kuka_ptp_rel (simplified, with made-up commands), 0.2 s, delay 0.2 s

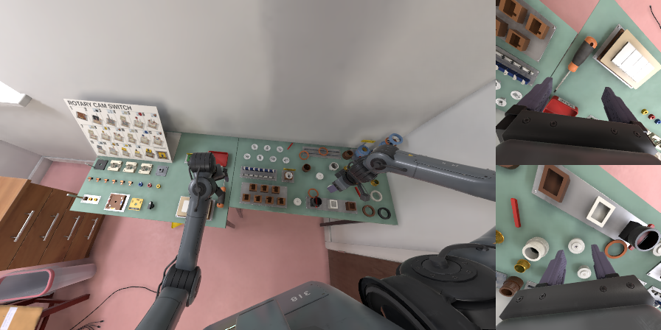R joints 14 87 -54 110 -53 -16 93, 275 -480 59, 0 0 -100, -23 97 0, 49. L joints 15 -4 -29 96 11 -111 19, 461 45 126, 0 0 -100, 0 100 0, 94. Torso joints 591. Base. Camera 215 -19 820, 37 -13 -92, -33 -94 0

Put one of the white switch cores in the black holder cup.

R: PTP_REL {A1 -0.01, A2 -0.13, A3 -0.03, A4 -0.16, A5 0.05, A6 -0.02, A7 -0.10}
